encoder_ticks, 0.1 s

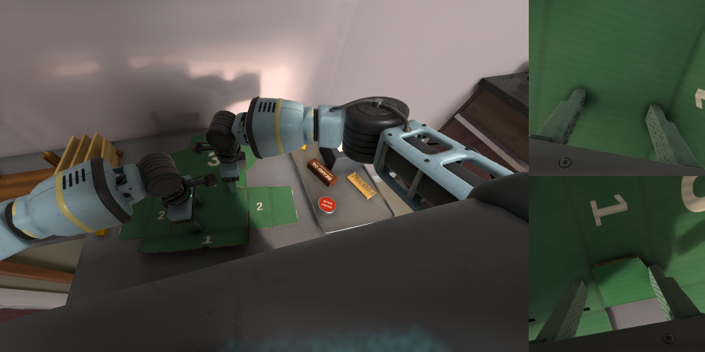R joints 97 9 -97 74 78 -76 -15, 519 -9 827, 2 2 -100, 99 -15 2, 68. L joints 87 34 -90 105 69 -79 -24, 431 116 815, -1 -8 -100, -99 10 0, 67. Torso joints 452. Base. Head -14 56. Camera 154 -18 1355, 55 -14 -82, -25 -97 0
3154,2152,947,2891,2938,1179,1883,68,3043,2436,1028,3247,2838,1153,1780,67,452,0,0,2048,1884,2680

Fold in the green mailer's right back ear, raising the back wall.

3161,2174,950,2926,2923,1188,1901,91,3031,2435,1020,3236,2830,1169,1765,68,451,0,0,2048,1885,2680
